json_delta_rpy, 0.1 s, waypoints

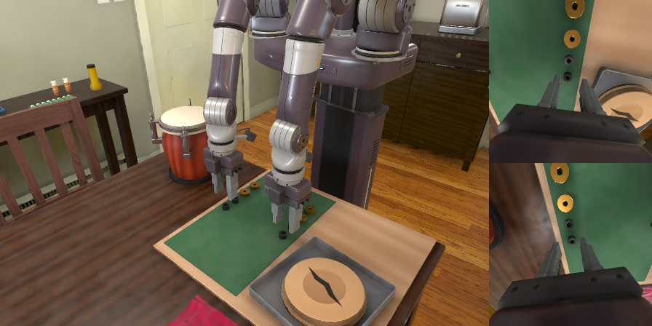R 441 28 65, 0 0 -100, -14 99 0, 38. L 414 218 61, -1 0 -100, -4 100 0, 38. Base. Camera 895 634 597, -56 -65 -51, -75 67 -3

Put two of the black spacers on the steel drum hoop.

{"right": {"position": {"x": -0.5, "y": 3.3, "z": -10.3}, "rotation": {"roll": 0.1, "pitch": -0.5, "yaw": -1.1}}, "left": {"position": {"x": 0.3, "y": -3.4, "z": -8.0}, "rotation": {"roll": 0.1, "pitch": -0.3, "yaw": 3.8}}, "base": {"forward": -0.1, "left": -0.1, "turn_left": 0.0}}
